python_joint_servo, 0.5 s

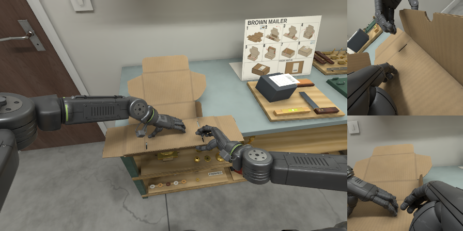R joints 42 72 -84 137 159 42 -40, 417 -139 68, 32 69 -65, 95 -26 19, 41, tips 11 12 104, 18 63 105, 3 68 104, -11 67 102, -23 68 92. L joints 85 20 -114 83 116 -30 -42, 498 -34 -2, 1 -2 -100, -5 100 -2, 81, tips 12 31 89, 18 -110 89, 3 -110 91, -11 -111 88, -26 -106 69. Torso joints 676. Base. Head -8 49. Camera 126 -11 544, 66 -9 -75, -13 -99 0
right.servo_j([0.738, 1.264, -1.465, 2.397, 2.783, 0.738, -0.696])
right.gripper.move(0.041)
right.move_thumb(0.011, 0.012, 0.104)
right.move_index(0.018, 0.063, 0.105)
right.move_middle(0.003, 0.068, 0.104)
right.move_ring(-0.011, 0.067, 0.102)
right.move_little(-0.023, 0.068, 0.092)
left.servo_j([1.492, 0.350, -1.996, 1.454, 2.017, -0.527, -0.733])
left.gripper.move(0.081)
left.move_thumb(0.012, 0.031, 0.089)
left.move_index(0.018, -0.110, 0.089)
left.move_middle(0.003, -0.110, 0.091)
left.move_ring(-0.011, -0.111, 0.088)
left.move_little(-0.026, -0.106, 0.069)
torso.move(0.676)
base.move(0.000, 0.000, 0.000)
head.move(-0.134, 0.850)

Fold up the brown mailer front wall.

right.servo_j([1.673, 1.102, -2.361, 2.307, 2.885, 0.726, -0.308])
right.gripper.move(0.031)
right.move_thumb(0.014, 0.010, 0.105)
right.move_index(0.018, 0.065, 0.105)
right.move_middle(0.003, 0.064, 0.105)
right.move_ring(-0.011, 0.065, 0.102)
left.servo_j([1.476, 0.338, -1.993, 1.429, 2.025, -0.547, -0.753])
left.move_thumb(0.008, 0.026, 0.093)
left.move_middle(0.004, -0.105, 0.095)
left.move_ring(-0.011, -0.110, 0.089)
torso.move(0.674)
